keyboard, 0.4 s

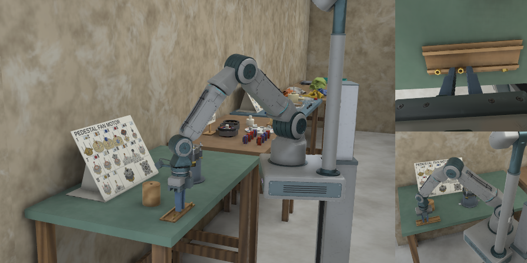R -56 597 1523, 0 100 -1, 37 1 93, 19. Base. Camera 1450, 0 21 98, 100 -1 0

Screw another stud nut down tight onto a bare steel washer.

> f5
